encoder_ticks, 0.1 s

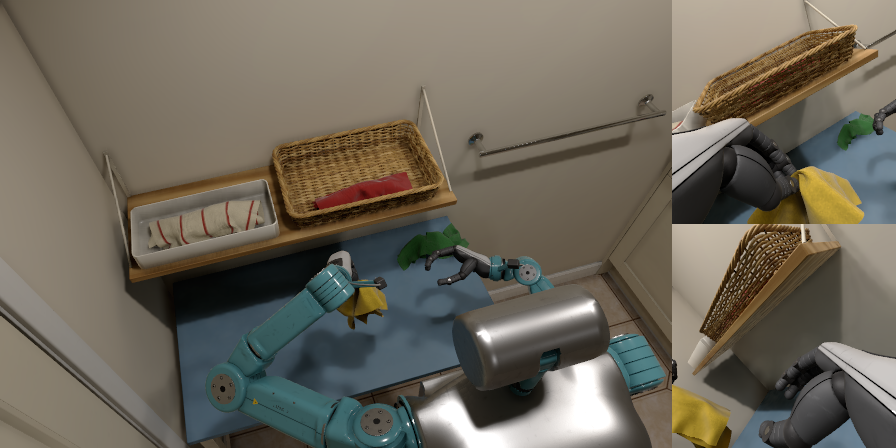R joints 16 24 -15 114 84 -49 37, 440 -46 290, -19 97 -14, 98 19 0, 39, tips 15 20 124, 21 74 125, 4 74 125. L joints 73 52 -32 136 75 -101 73, 400 180 412, -1 -30 -95, -100 2 0, 0, tips 16 -42 123, 21 -57 125, 5 -55 124. Torso joints 352. Base. Camera -164 346 1386, 60 -14 -79, -27 -96 -3
2231,2321,1877,3345,3005,1486,2469,39,15,20,124,21,74,125,4,74,125,2875,2639,1679,3591,2902,894,2876,0,16,-42,123,21,-57,125,5,-55,124,352,0,0,2048

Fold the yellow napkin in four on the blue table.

2171,2271,1867,3365,2948,1562,2467,36,15,21,124,21,71,125,4,72,125,2937,2645,1611,3596,2893,879,2958,0,20,-73,105,20,-34,113,5,-45,119,353,0,0,2048
